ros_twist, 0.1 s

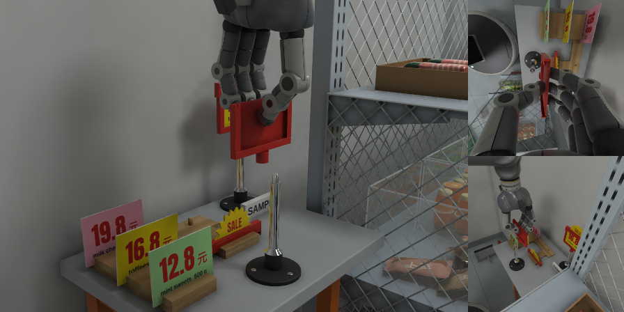R 526 -69 236, 11 -2 -99, 98 -15 11, 0, tips 0 -11 175, 30 10 178, 0 9 177, -30 9 178. Base. Camera 166 504 363, 55 -78 -28, -82 -58 0

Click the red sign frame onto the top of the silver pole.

twist: {linear: {x: -0.066, y: 0.017, z: 0.013}, angular: {x: 0.00, y: 0.00, z: 0.00}}
gripper: {position: 0.000}
thumb: {thumb_x: 0.000, thumb_y: 0.000, thumb_z: 0.000}
index: {index_x: 0.000, index_y: 0.000, index_z: 0.000}
middle: {middle_x: 0.000, middle_y: 0.000, middle_z: 0.000}
ring: {ring_x: 0.000, ring_y: 0.000, ring_z: 0.000}
cmd_vel: {linear: {x: 0.000, y: 0.000}, angular: {z: 0.00}}
